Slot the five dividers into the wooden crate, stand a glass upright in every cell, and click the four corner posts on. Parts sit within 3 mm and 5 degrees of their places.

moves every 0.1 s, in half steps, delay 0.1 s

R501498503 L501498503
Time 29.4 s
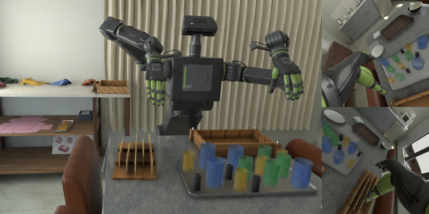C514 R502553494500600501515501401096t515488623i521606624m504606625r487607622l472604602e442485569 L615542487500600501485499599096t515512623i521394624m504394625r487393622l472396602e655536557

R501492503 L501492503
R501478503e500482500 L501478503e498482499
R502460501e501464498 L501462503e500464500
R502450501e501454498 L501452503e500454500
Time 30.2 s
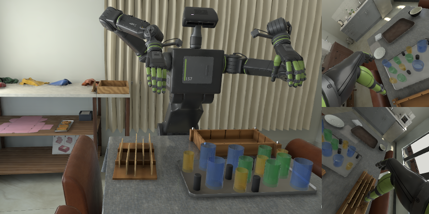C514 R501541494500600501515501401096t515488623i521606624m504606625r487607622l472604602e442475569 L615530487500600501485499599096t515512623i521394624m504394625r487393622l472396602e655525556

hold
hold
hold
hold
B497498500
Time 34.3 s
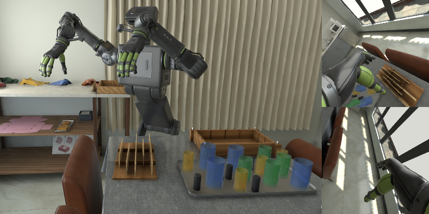C514 R377541564501600501463501407096t515488623i521606624m504606625r487607622l472604602e364473658 L471530500501600501537499593096t515512623i522395624m504394625r487407623l472401605e541524540

Lr504527453l505541452
Ll503513463
Lr500501492l500500483
Lr500500498
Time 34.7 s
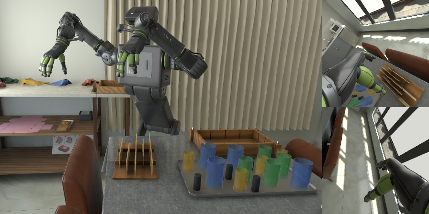C514 R377541564501600501463501407096t515488623i521606624m504606625r487607622l472604602e364473658 L471530500501600501537499593096t515512623i524395624m506394625r490460571l479462565e541524540

R496500507500504500500 L509498501499506502500t500490501i500514501m500511500r500499497l500499497
R485502519500514500500 L524498499496520502500t500488501i500515501m500512500r500499497
R472506532500520500500 L544498498493532503500t500487501i500512500m500512500
R460508543500522500500 L562498497492536505500t500488500i500511500m500512500
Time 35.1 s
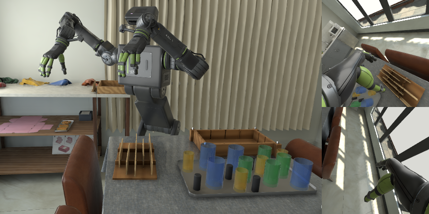C514 R375541566501600501459501409096t515488623i521606624m504606625r487607622l472604602e364473660 L473530500500600499543501590084t515504624i524407626m506403625r490460567l478461560e544525540

R448510555499522502500 L570512495492536505500t500488500i500512500m500512500
R437514564500522500500 L567542495494536506500t500488500i500512500m500512500
R426518574502522501500 L557574496496536507500t500489500i500512500m500512500
R417522582502522501500 L543598496496536507500t500490500i500512500m500512500
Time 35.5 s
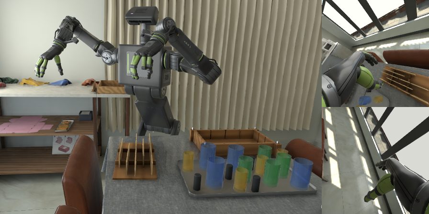C514 R364544577501600500444500417096t515488623i521606624m504606625r487607622l472604602e360479671 L486534499496600495566507575054t515489624i524421626m506418625r490460567l478461560e560531546

R416522584502522501500e488576582 L527610498494536506500t500491500i500513500m500512500
R419522581502522501500e505552574 L517612499496534507500t500490500i500512500m500512500
R423520579502522501500e524512563 L514610500496532507500t500490500i500506500m500511500
R425518576502522501500e533484552 L513614499495534508500t500489500i500504500m500506500
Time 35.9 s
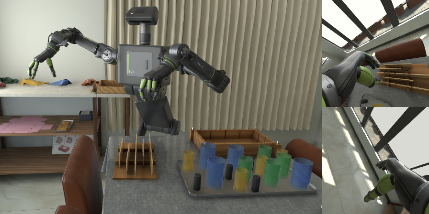C514 R346549594501600500432501427096t515488623i521606624m504606625r487607622l472604602e358494689 L493557498489599493583513555026t515476625i524437626m506434626r490460567l478461560e572543555

R431514570502522501500 L512614500496536509500t500499499i499503499m500501499
R442512560502522501500 L509606501497536508500t501489496i499507497m500507497r500500498l501500499
R453510548502522501500 L504594500497536508500t500498500i500501500m500501500r500500499l501500500
R463508536501524503500 L503580499497536508500t501488497i499504499m500505498r500500498l500500499
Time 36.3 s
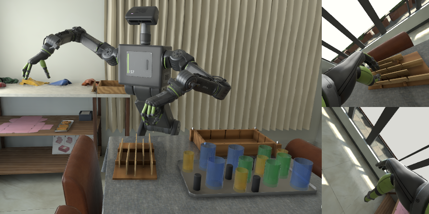C514 R332553608501600500421501439096t515488623i521606624m504606625r487607622l472604602e364490698 L495581498481598494593519532010t515467623i523443624m506441624r490460566l479461559e574552561

R474504526501520503500 L501564498497532508500t502480493i498509497m500508496r500500497l500500497
R489502514500512500500 L502546501498524506500t499504501i500497500m500498501r500500499l500501500
R500498504500504500500 L502530501498516503500t499509504i501494502r500500502l500500501
L502514501r500500502l500500502
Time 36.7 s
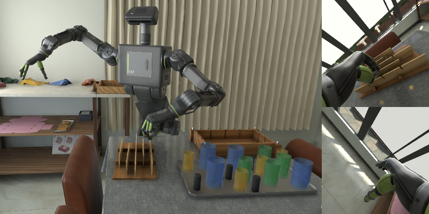C514 R326554614501600500413501451096t515488623i521606624m504606625r487607622l472604602e366489699 L495595498475597498596525510000t516456621i523446624m506446622r490460563l479461557e569559561

R502498501 L502504501500502500500t500503501r500500502
L502500501
hold
hold
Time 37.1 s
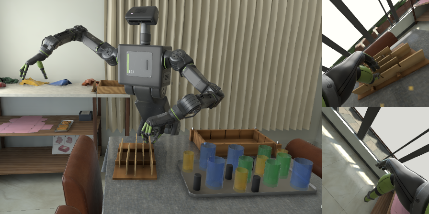C514 R326554614500600500413501451096t515488623i521606624m504606625r487607622l472604602e366489699 L495598498474597499596526506009t515465624i524441626m506441625r490460566l478461559e568560561

hold
hold
R503496502
L502496501
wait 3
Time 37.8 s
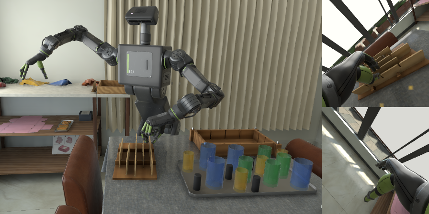C514 R326554614500600500413501451096t515488623i521606624m504606625r487607622l472604602e366489699 L495597498474597499596526506009t515465624i524441626m506441625r490460566l478461559e568560561

L506510499
L509520497500498500500
L507524497
L503524499
